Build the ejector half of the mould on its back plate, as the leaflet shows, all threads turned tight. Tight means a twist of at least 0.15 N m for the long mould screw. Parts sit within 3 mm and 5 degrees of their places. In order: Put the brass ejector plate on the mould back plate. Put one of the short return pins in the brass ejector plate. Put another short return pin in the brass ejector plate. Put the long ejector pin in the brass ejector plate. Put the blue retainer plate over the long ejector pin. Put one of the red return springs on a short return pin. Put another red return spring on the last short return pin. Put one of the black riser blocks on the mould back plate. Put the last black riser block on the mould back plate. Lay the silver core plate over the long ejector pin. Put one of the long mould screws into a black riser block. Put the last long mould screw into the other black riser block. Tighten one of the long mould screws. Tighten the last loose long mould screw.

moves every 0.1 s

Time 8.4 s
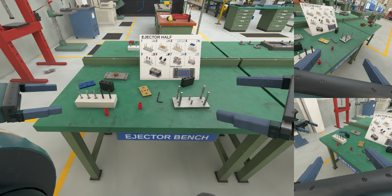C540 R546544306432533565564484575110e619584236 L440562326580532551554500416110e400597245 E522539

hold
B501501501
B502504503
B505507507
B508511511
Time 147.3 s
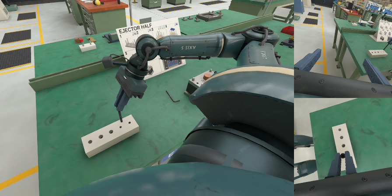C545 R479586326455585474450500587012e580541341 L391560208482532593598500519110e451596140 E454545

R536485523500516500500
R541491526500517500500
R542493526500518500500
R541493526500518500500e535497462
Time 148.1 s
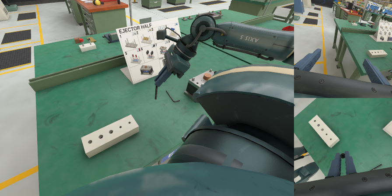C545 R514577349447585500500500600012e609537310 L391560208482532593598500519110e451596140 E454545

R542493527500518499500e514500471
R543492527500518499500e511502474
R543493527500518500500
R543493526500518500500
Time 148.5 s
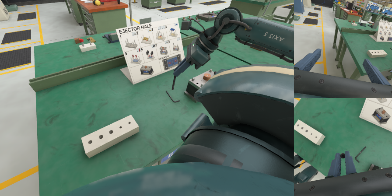C545 R533574360449585514527500596012e614538299 L391561208482532593598500519110e451596141 E454545

R543492527500518500500
R543493527501518499500
R543493527501518499500e502500491
R543496526500517500500
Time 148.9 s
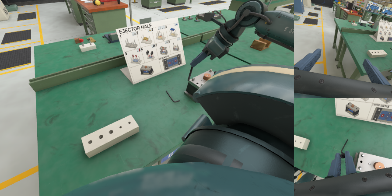C545 R552571372455585527552500586012e615536292 L391560208482532593598500519110e451596141 E454545

R541501524500516500500
R529514517500512500500
R514523508500506500500
R504521503
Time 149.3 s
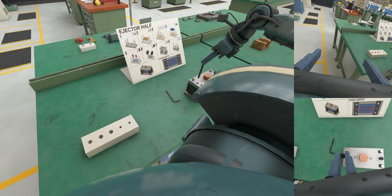C545 R564576379460585534566501575012e616536290 L391560208482532593598500519110e451596140 E454545

R501514500
R499507499
R499502500
hold
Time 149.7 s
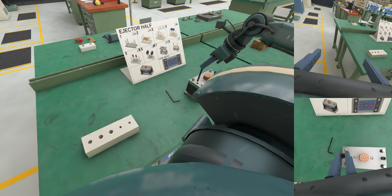C545 R565579379460585534566500575012e616536290 L391560208482532593598500519110e451596141 E454545

hold
R500503499501501499500
R500506498
R500508499
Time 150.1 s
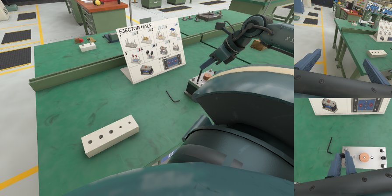C545 R564581379461585535566499575012e616536290 L391560208482532593598500519110e451596141 E454545

R500509500
R500513500e500506501
R500518500
R500523500
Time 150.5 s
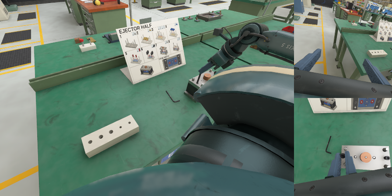C545 R564587379461585535566499575012e616538290 L391560208482532593598500519110e451596141 E454545

R500525499
R500523499
R500519500
R500515500
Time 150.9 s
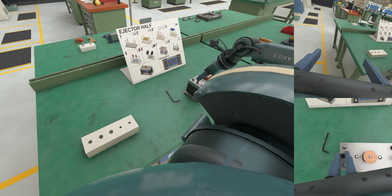C545 R564597379461585536566499575012e616538290 L391560208482532593598500519110e451596141 E454545

R500511500
R500508500
R500506500
R500504500
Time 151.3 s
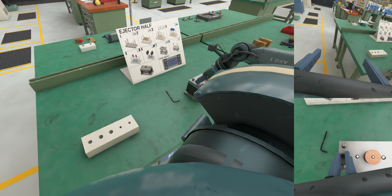C545 R565601379462585535566499575012e616539291 L391560208482532593598500519110e451596141 E454545

hold
hold
R499500499500500500510
R499500499500500500509
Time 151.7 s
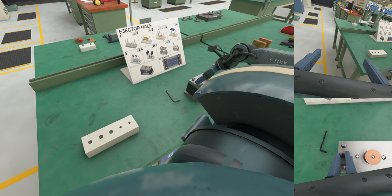C545 R564601379462585536566499575017e616539291 L391560208482532593598500519110e451596141 E454545

hold
hold
R501494501
R501484501e501502496
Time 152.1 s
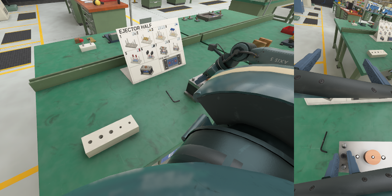C545 R565599379462585536566499575021e616538291 L391560208482532593598500519110e451596141 E454545

R500478500498500498500
R500479500494500494500
R500486500491500490497
R500493500490500489500
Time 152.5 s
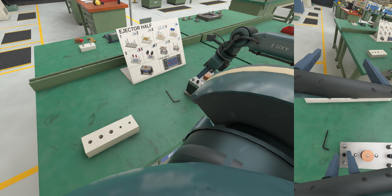C545 R565591379471592527566499575018e615535294 L391560208482532593598500519110e451596141 E454545

R500496500489500488500
R501498499488500487500
R501499499488500487500
R501499500489499488500
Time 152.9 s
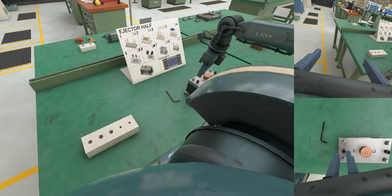C545 R565591378488599511566500575018e611532306 L391560208482532593598500519110e451596141 E454545

R501503500490499489500
R500510499492500490500
R500512500494500493500
R500511500e497505506
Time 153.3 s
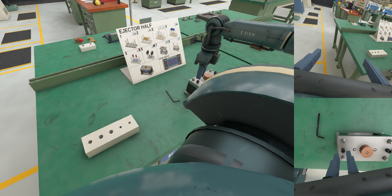C545 R565594378500600500566500575018e606532314 L391560208482532593598500519110e451596140 E454545

R501508500500489500500
R500503500500469500500
R500500500500455500500
R500500500500451500500
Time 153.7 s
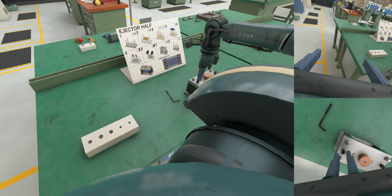C545 R565595378500600500523500597018e606532315 L391560208482532593598500519110e451596140 E454545

R500500500500450500500e501502499
R500500500500450500500
R500500500500450500500
R500500500500450500500
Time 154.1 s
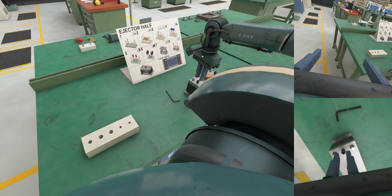C545 R565596378501600500451500587018e606533315 L391560208482532593598500519110e451596141 E454545

R500500500500461501500
R500500500500481500500
hold
hold
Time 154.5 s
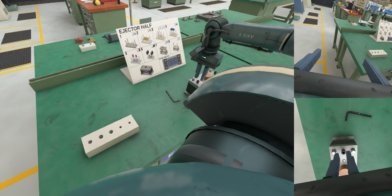C545 R565596378501600500430500572018e606532315 L391560208482532593598500519110e451596141 E454545

hold
R500507501
R500513502e499503502
R500514501e499503502
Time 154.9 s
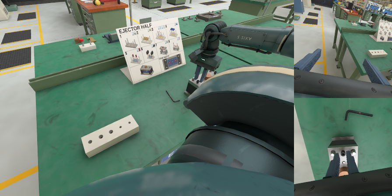C545 R565599379501600500430501572018e606533315 L391560208482532593598500519110e451595140 E454545

R500511500500500501500e499503502
R500508500
R500506500
hold
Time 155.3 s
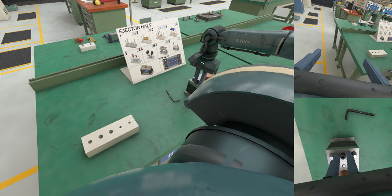C545 R565602379500600500430500572018e606533316 L391560208482532593598500519110e451596140 E454545

hold
R500500500500500500488
hold
hold
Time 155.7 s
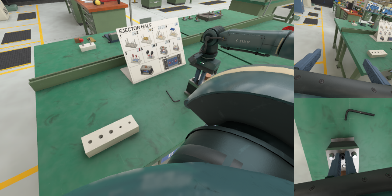C545 R565602379500600500430500572012e606533316 L391560208482532593598500519110e451596140 E454545

hold
R500500500500504500500
R500500500500523500500
R500500500500544500500
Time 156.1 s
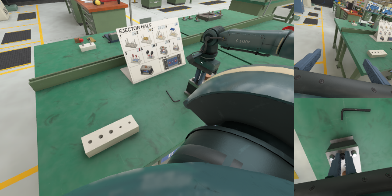C545 R565602379500600500449500586012e606533316 L391560208482532593598500519110e451596140 E454545

R500500500499554500500
R500500500499556500500e499502502
R500500500500556500500
R500500501500556500500
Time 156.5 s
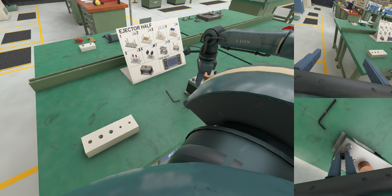C545 R565602379500600500529500596012e606533316 L391560208482532593598500519110e451596141 E454545

R500500501500556500500
R500500501500556499500e500500500
R500500501500556499500
R500500502500556500500
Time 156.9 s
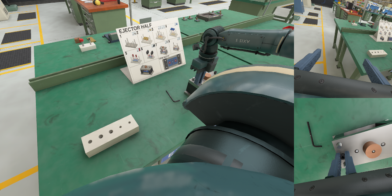C545 R565602378500600499590500543012e605532316 L391560208482532593598500519110e451596141 E454545

R500500502500556500500e501502499
R501500502501556500500
R501500502501557499500
R501500502500557499500
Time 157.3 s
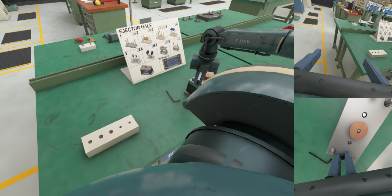C545 R565603378500600500592500462012e606533316 L391560208482532593598500519110e451596141 E454545

R501500502500556500500e500500500
R502500502500556500500
R502500502500556499500
R502500502500557499500e501501499
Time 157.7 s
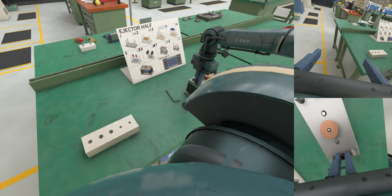C545 R564603379500600500534500406012e605532316 L391560208482532593598500519110e451596141 E454545

R502500501500557499500
R502500501500556499500
R502500501500556499500
R502500501500552499500e500501500
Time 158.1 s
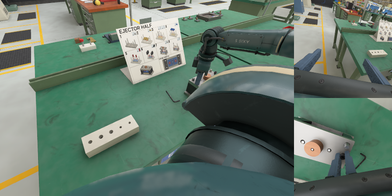C545 R564603379500600500454500411012e605532316 L391560208482532593598500519110e451596141 E454545

R502500500500533500500
R502500500500513500500
hold
hold
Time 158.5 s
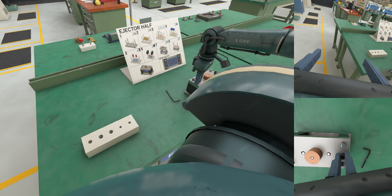C545 R564603379500600500437500423012e605532316 L391560208482532593598500519110e451596140 E454545

R502500500500500500510
R502500500500500500505
hold
hold
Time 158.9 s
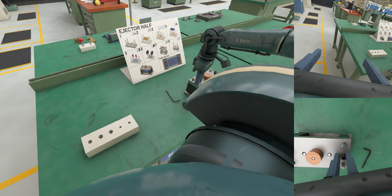C545 R565603379500600500436500423017e605532316 L391560208482532593598500519110e451596140 E454545

R500500500500495500500
R500500500500476500500
R500500500500456500500
R500500500500446500500
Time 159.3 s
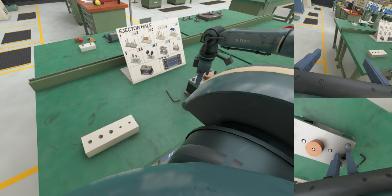C545 R565602379500600500476500403017e605532316 L391560208482532593598500519110e451596140 E454545

R500500500500444500500e501503499
R500500500500444500500
R499500500500444500500
R499500500500444500500
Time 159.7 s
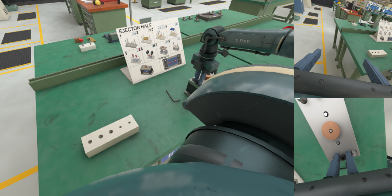C545 R565602379500600500556500417017e605532316 L391560208482532593598500519110e451596140 E454545

R500500500500444500500
R500500500500444500500e501502499
R500500500500444500500
R500500500501444500500
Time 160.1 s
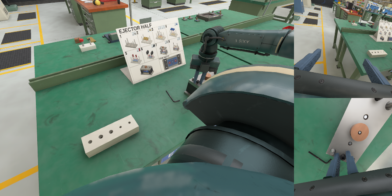C545 R565603379500600500599500485017e605533316 L391560208482532593598500519110e451596140 E454545

R500500500500444500500
R500500500500444500500e501503499
R500500500500444500500
R500500500500444500500
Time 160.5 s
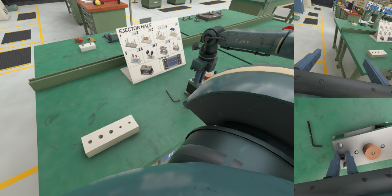C545 R565602379501600500577500563017e605533316 L391560208482532593598500519110e451596140 E454545

R500500500500445500500
R499500500500444501500
R500500500500444501500e501502499
R500500500500444500500
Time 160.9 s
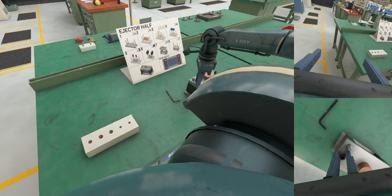C545 R565603379500600500506500600017e605533316 L391560208482532593598500519110e451596140 E454545

R500500500500444500500
R500500500500444500500
R500500500500444500500e501503499
R500500500500444500500
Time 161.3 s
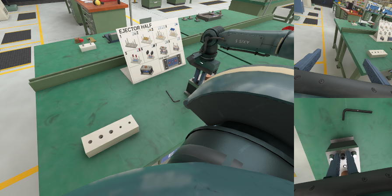C545 R565602379500600500430500571017e605533316 L391560208482532593598500519110e451596141 E454545

R499500500500444500500
R500500500500444500500
R500499500500444500500
R500499500500444500500e501503499
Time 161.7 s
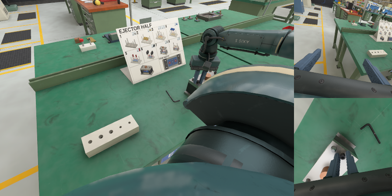C545 R565602379500600500400500496017e605533316 L391560208482532593598500519110e451596140 E454545

R500500500500448500500
R500500500500467500500
hold
R500500500
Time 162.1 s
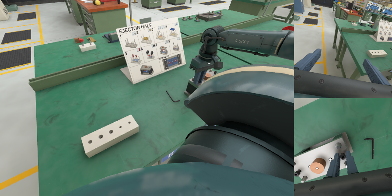C545 R565602379500600500410500457017e605534316 L391560208482532593598500519110e451596140 E454545

R500500500500500500490
hold
hold
hold
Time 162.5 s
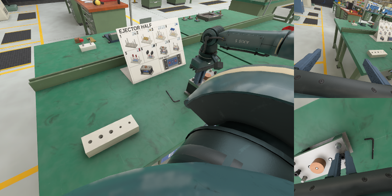C545 R565602379500600500410500457012e605534316 L391560208482532593598500519110e451596140 E454545

R500500500500504500500
R500500500500524500500
R500500500500544500500
R500500500500554500500e500500500
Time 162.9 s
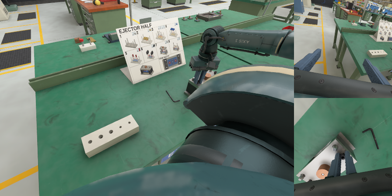C545 R565602379500600500400500500012e605533316 L391560208482532593598500519110e451596140 E454545

R500500500500555500500
R500500500500556500500
R500500500500556500500e500500500
R500500500500556500500
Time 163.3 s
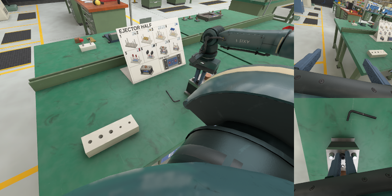C545 R565602379500600500432500574012e605533316 L391560208482532593598500519110e451596140 E454545

R500500500500556500500
R499500500500556500500e499502502
R499500501500556500500
R499500501500556500500
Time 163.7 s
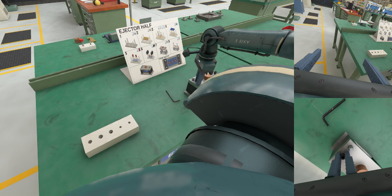C545 R565602379500600500509500600012e605533316 L391560208482532593598500519110e451596141 E454545

R499500501500556500500
R499500501500555500500e500500500
R499500501500556500500
R499500501500556500500
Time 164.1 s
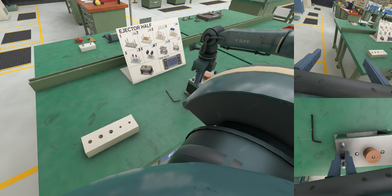C545 R565602379500600500580500560012e605533316 L391560208482532593598500519110e451596140 E454545

R500500501500556500500e501502499
R500500501500556500500
R500500501500556500500
R500500501500556500500
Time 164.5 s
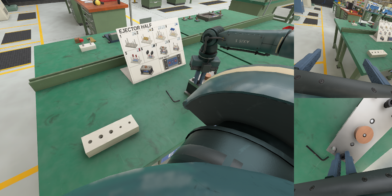C545 R565602379500600500598500482012e605533316 L391560208482532593598500519110e451596141 E454545

R500500501500556500500
R500500501500556500500e501502499
R500500501500556500500
R500500501500556500500
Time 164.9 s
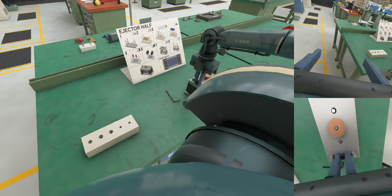C545 R564603379500600500552500415012e605533316 L391560208482532593598500519110e451596141 E454545

R500500501500556500500
R500500501500556500500e500500500
R500500501500556500500
R500500501500556500500
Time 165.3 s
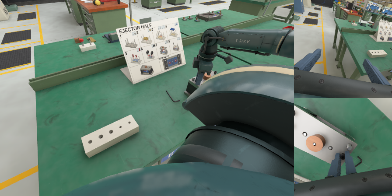C545 R564603379500600500472500404012e605532316 L391560208482532593598500519110e451596141 E454545

R500500501500552500500
R500500501500532500500e501502499
R500500501500512500500
hold
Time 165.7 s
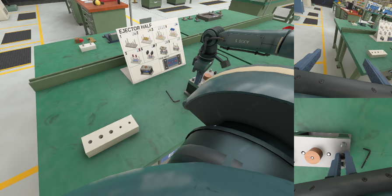C545 R564603379500600500437500422012e605533316 L391560208482532593598500519110e451596141 E454545

hold
R500500501500500500510
R500500501500500500504
hold
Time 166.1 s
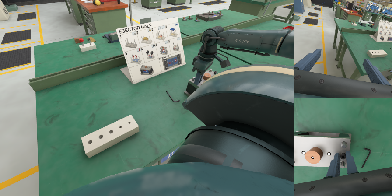C545 R564603379500600500437500422016e605533316 L391560208482532593598500519110e451596140 E454545

hold
R500500499500496500500
R500500499500476500500
R501500500500456500500
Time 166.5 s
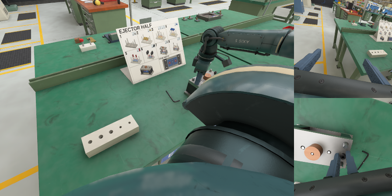C545 R564603379500600500457500410016e605532316 L391560208482532593598500519110e451596141 E454545

R500500500500446500500
R500500500500444500500e500501500
R500500500500444500500
R500500500500444500500
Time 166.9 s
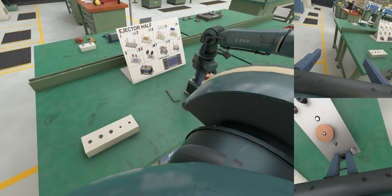C545 R565602379500600500537500407016e605532316 L391560208482532593598500519110e451596140 E454545

R500500500500444500500e501502499
R500500500500444500500
R500500500500444500500
R500500500500444500500
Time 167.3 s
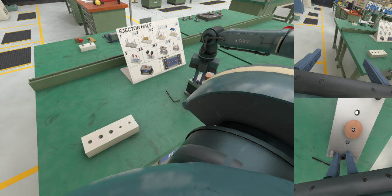C545 R565602379500600500594500465016e605532316 L391560208482532593598500519110e451596140 E454545

R500500500500444500500e501502499
R500500500500444500500
R500500500500444500500
R500500500500445500500
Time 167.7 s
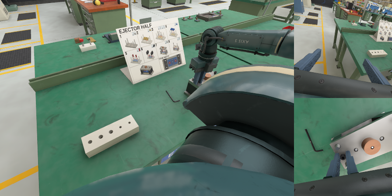C545 R565603379501600500589500546016e605533316 L391560208482532593598500519110e451596141 E454545

R500500500500445501500e501503499
R500500500500444501500
R500500500500444500500
R500500500500444500500
